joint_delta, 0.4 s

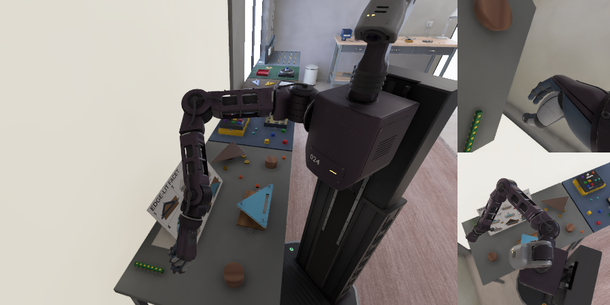R joints 94 34 -131 102 21 -27 14, 560 -79 883, 68 -24 -70, 5 96 -28, 26, tips 12 20 104, 20 58 105, 5 59 105, -8 34 55, -18 33 50. Torso joints 699. Base. Camera 574 302 1501, -38 -71 -59, -87 49 -3

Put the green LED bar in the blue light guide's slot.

R483500551437651434597499t500500500i500500500m500500500r500500500l500500500 T498 B500500500
